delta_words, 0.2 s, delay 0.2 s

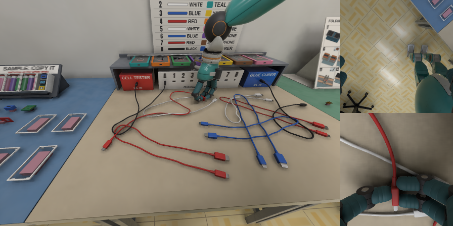R 132 250 395, -1 100 0, 77 1 64, 3, tips 0 -12 129, 12 8 130, -12 8 130. L -401 -238 -157, 0 100 0, 70 0 72, 126, tips 0 75 145, 12 -74 147, -12 -74 147. Base. Head -46 39. Camera 252, 0 63 78, 100 0 0

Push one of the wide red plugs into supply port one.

R up 12 close 3t500516489i500487493m500487493 B500500500 E501500
